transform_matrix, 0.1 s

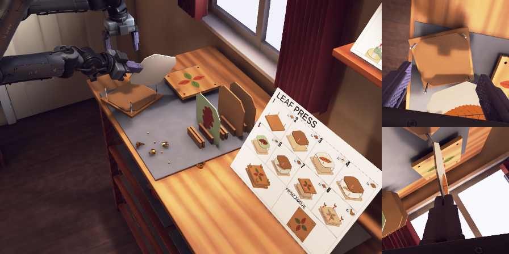R 297 -69 192, 84 24 -49, -6 93 35, 1. L 281 55 204, 0 0 -100, 100 6 0, 94. Base. Camera -77 -1310 1024, 32 69 -65, 91 -42 1
right matrix: -0.541 -0.064 0.839 0.297 0.263 0.934 0.241 -0.069 -0.799 0.351 -0.488 0.192; gripper: 0.001
left matrix: -0.063 0.998 -0.005 0.281 0.998 0.063 -0.003 0.055 -0.003 -0.005 -1.000 0.204; gripper: 0.094
base: 0.000 0.000 0.000

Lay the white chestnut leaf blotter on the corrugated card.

right matrix: -0.414 0.021 0.910 0.262 0.609 0.750 0.260 -0.054 -0.677 0.662 -0.323 0.177; gripper: 0.000
left matrix: -0.063 0.998 -0.004 0.281 0.998 0.063 -0.003 0.055 -0.002 -0.004 -1.000 0.204
